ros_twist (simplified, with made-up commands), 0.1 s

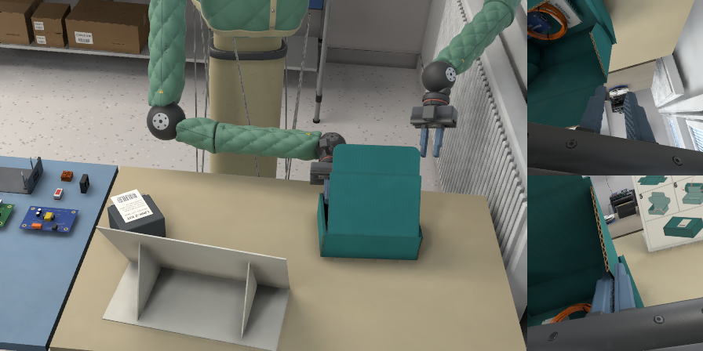R 721 167 964, 98 -18 -8, -19 -98 -7, 2. L 705 420 1100, 75 -20 -63, 51 78 36, 24. Base. Camera 2065 -173 2147, -77 9 -63, 9 100 4

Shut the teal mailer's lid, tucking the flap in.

right_twist: {linear: {x: 0.000, y: 0.000, z: 0.000}, angular: {x: 0.00, y: 0.00, z: 0.00}}
right_gripper: {position: 0.000}
left_twist: {linear: {x: 0.023, y: -0.019, z: 0.066}, angular: {x: 0.50, y: 0.19, z: -0.45}}
left_gripper: {position: 0.024}
cmd_vel: {linear: {x: 0.000, y: 0.000}, angular: {z: 0.00}}
